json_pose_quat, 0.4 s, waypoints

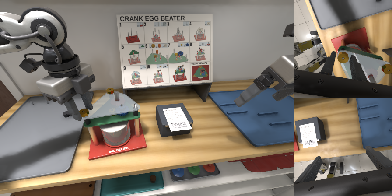R 376 -300 226, 34 6 -94, 18 -98 0, 110. L 392 175 177, 1 0 -100, 93 -36 1, 35. Base. Camera 127 -2 420, 80 -2 -60, -2 -100 0
{"right": {"position": [0.376, -0.300, 0.226], "rotation": [0.017, -0.981, -0.087, -0.173], "gripper": 0.110}, "left": {"position": [0.392, 0.175, 0.177], "rotation": [0.004, 0.824, 0.567, 0.003], "gripper": 0.035}, "base": [0.000, 0.000, 0.000]}

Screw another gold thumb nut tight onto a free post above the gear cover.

{"right": {"position": [0.376, -0.300, 0.227]}, "left": {"position": [0.392, 0.175, 0.178], "rotation": [0.003, 0.702, 0.712, 0.004]}}
